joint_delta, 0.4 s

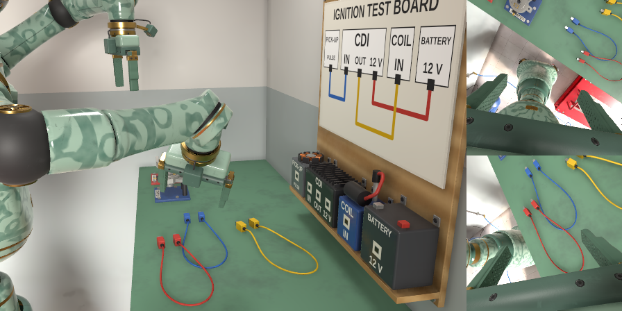R joints 28 86 -23 108 140 -85 -11, 417 -370 994, 13 55 -82, 78 -57 -25, 110. L joints 132 12 -96 92 -92 110 -137, 412 -2 1177, 0 0 -100, 0 -100 0, 110. Torso joints 316. Base. Camera 75 -1104 1291, 49 83 -26, 86 -51 -1

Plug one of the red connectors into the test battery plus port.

R533320386436394568216500 L498500499500500499501500 T501
